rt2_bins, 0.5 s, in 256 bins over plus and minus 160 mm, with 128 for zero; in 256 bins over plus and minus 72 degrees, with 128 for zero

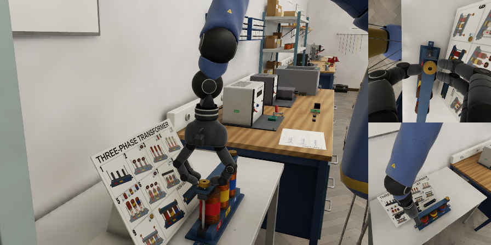R 478 217 170, 0 1 -100, 96 27 0, 29, tips 0 -27 158, 15 25 160, -15 25 160. Base. Camera 64 910 551, 55 -79 -26, -82 -57 1

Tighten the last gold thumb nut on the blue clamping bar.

0 128 128 128 128 128 99 222 128 129 127 128 125 127 128 125 127 128 128 128
